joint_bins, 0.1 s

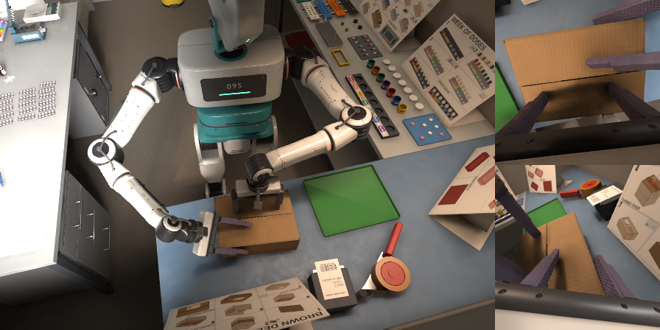R joints 75 36 -91 76 -44 49 -46, 536 -12 104, 0 83 -55, 87 -28 -42, 77. L joints 95 19 -97 95 -86 84 76, 443 39 120, 0 0 -100, 1 -100 0, 127. Torso joints 378. Base. Camera 886 -30 1086, -54 5 -84, 11 99 -1

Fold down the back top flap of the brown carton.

128 128 128 128 128 128 128 151 128 128 128 128 128 128 128 254 128 128 128 128
